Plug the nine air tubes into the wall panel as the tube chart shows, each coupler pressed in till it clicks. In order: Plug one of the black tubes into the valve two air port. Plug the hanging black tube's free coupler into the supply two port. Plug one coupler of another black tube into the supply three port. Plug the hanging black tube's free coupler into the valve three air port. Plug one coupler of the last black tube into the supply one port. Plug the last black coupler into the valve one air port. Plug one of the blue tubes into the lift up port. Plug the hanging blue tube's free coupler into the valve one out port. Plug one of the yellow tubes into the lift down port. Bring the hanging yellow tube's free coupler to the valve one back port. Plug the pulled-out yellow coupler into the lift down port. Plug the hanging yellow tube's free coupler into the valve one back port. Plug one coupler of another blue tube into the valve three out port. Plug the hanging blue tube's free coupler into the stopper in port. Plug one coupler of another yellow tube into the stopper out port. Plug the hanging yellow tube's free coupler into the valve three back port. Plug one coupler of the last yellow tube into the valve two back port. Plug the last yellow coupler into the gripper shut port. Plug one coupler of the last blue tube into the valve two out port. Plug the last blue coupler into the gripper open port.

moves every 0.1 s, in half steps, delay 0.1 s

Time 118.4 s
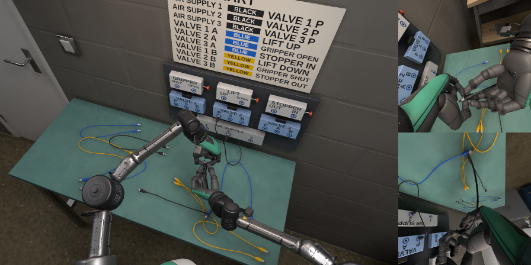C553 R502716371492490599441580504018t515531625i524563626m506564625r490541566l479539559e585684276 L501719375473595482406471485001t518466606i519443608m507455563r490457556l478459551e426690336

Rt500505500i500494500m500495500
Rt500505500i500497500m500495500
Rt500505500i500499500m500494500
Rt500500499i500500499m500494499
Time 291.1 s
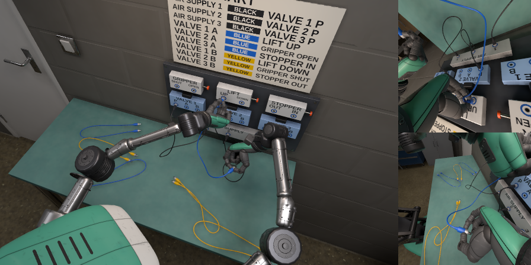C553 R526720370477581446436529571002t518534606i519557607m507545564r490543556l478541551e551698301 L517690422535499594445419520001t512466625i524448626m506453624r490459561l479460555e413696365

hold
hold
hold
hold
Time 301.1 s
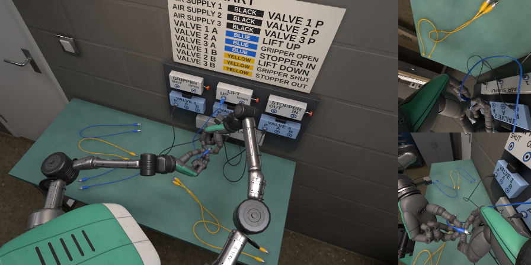C553 R505719389478581446436529571004t519533606i518558608m507545564r490543556l478541551e532694319 L500716385575496566459419542005t516462624i524444625m507441625r490459558l479460553e375714369

Rt500497500i500502500 Li499504499r499499499l500499499
Rt500494501i499507500m500500502r500499501l500499501 Ll500499499
Rt499496500i499507500m500499505r500499504l501498503 Li499503499m499504499r500499499
Rm500499507l501498505 Lr500498499
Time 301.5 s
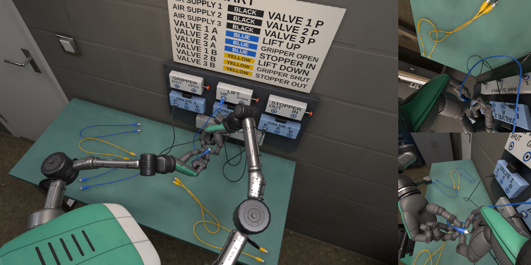C553 R505719389478581446436529571011t519528607i518563608m507545565r490542557l478541552e532694319 L500716385575496566458419542005t515463624i524444625m507442625r490458557l478458551e375714370

Rm500499507r500499507
hold
R502498501m500500503r500499504l500500502
R504496505 L499500502
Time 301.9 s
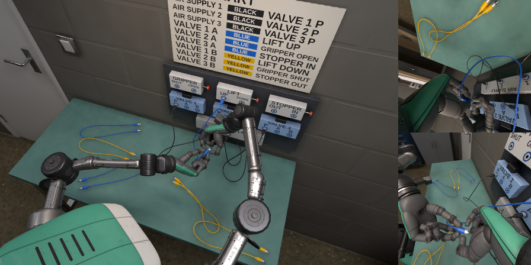C553 R505719389478581446436529571013t518527606i517566608m507544573r490540564l479539556e532694319 L500716385575496566458419542005t515462624i524443625m506442626r490457556l478458551e375714369

R512488518r500500501l500500502 L486500510500494500500
R522478529r500500501 L472500520500486500500
R516480523l501500502 L468500524500484500500
R505490510 L478502519499490502500
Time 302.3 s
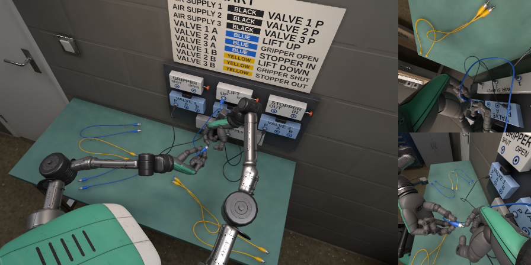C553 R509716393477581446436529571013t518527606i517566608m507544574r490540566l478539558e524692324 L497716388571496570456419539005t515462624i524443625m506442626r490457556l478458551e373714369

hold
hold
hold
hold
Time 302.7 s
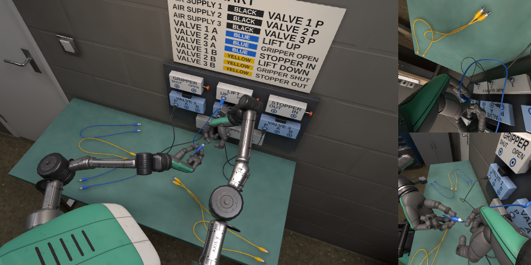C553 R509716394478581446436529571013t518527606i517566608m507544574r490540566l479539560e515690327 L495716390569497572455419539005t515462624i524443625m506442626r490457556l478458551e372714369

L498498499
Re507500497
Re509500497 L498498499
Re510500495 L498498499
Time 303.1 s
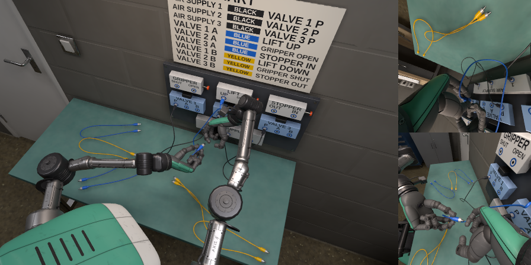C553 R509716394478581446436530571013t518527606i517566608m507544574r490540566l479539560e514690328 L495716390569497572455419539005t515462624i524443625m506442626r490457556l478458551e372714369

Re510500495
Re510500495
Re510500495
Re510500495
Re510500495
R508500495502498497500e532502492 L490500508500494500500
R519504489504496493500e568504473 L474502521500486500500
R531506482507496490500e578504460 L461504530498480499500
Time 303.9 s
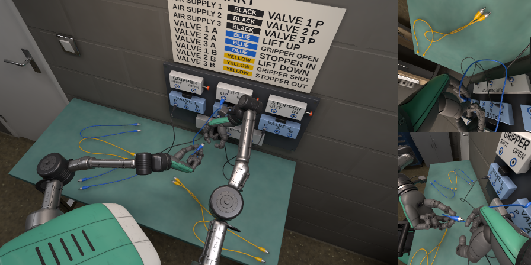C553 R509716394479582446436530571013t518527606i517566608m507544574r490540566l479539560e516690327 L494716391568497573455419538005t515462624i524443625m506442626r490457556l478458551e371714369

R537506476510494488500 L455504535497478501500
R541504462516492482500 L446502543499472502500
R546508444520490477500 L438506551499468502500
R543510427523490476500 L439504561499468502500
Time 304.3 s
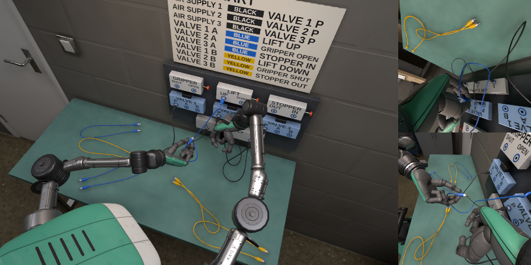C553 R517718389490587452436531570013t518527606i517566608m507544574r490540566l479539560e534691317 L484717399555498584449419531005t515462624i524443625m506442626r490457556l478458551e366714368

R533510421524490478500 L449502572496470502500
R520508429522492481500 L479502584499478502500
R510506444516494487500 L508500591500488500500
R504504469507496493500 L519502577t501492498i499505499m500505498
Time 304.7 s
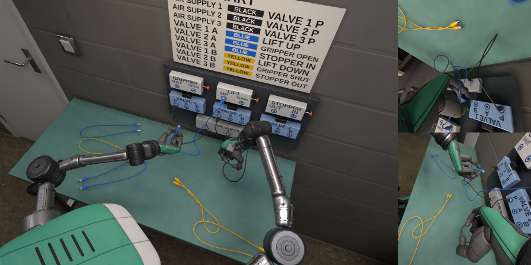C553 R526720374508594468436530571013t518527606i517566608m507544574r490540566l479539560e553693297 L474718415536500593445419521005t515462624i524443625m506442626r490457556l478458551e365715367

L518500553t501491497
L512500529t501489496i499506498m500506497
L506500516m500507497
Lt500493498i499504499m500505498
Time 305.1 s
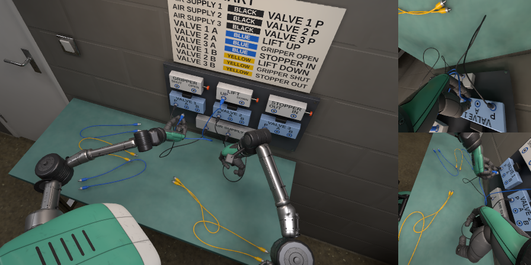C553 R526720371512595471436530571013t518527606i517566608m507544574r490540566l479539560e555694292 L477718428534500594444419520004t515462624i524444626m506442626r490457556l478458551e370714369

Li499504499
hold
hold
hold
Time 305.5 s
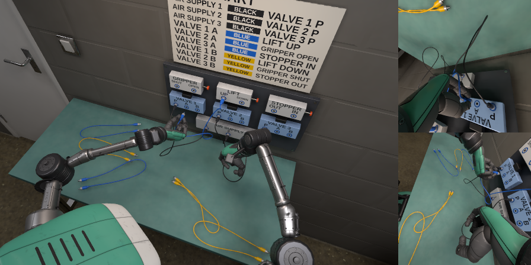C553 R526720371512595471436530571013t518527606i517566608m507544574r490540566l479539560e555694292 L478718428535500594444419520004t515463624i524444626m506442625r490457556l478458551e371714369

hold
hold
hold
hold
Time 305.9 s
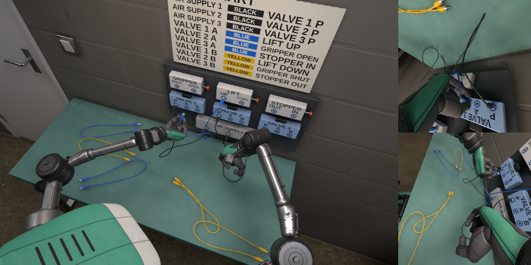C553 R526720371512595471436530571013t518527606i517566608m507544574r490540566l479539560e555694292 L478718428535500594444419520004t515463624i524444626m506442625r490457556l478458551e371715369

L503498499
hold
hold
L498500499
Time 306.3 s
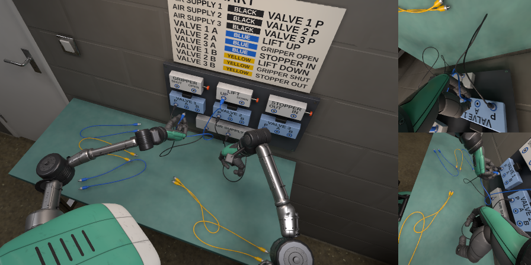C553 R526720371512595471436530571013t518527606i517566608m507544574r490540566l479539560e555694292 L478718428535500594444419520004t515463624i524444626m506442625r490457556l478458551e371714369

hold
L499500504t501490497i499505498m500506498
L502500523499498502500t501488496i499506498
L504498541499496502500m500507497
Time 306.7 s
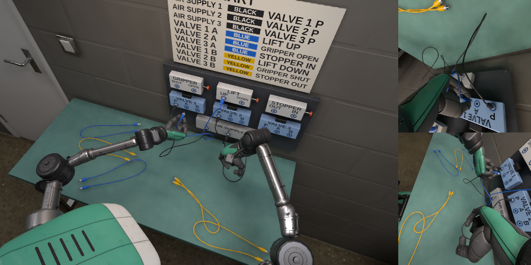C553 R526720371512595471436530571013t518527606i517566608m507544574r490540566l479539560e555694292 L478719429535500594444419520004t515463624i524445625m506442626r490457556l478458551e371715369

L507498533
L508500517t501487496
L509500508t501488496
L510500507
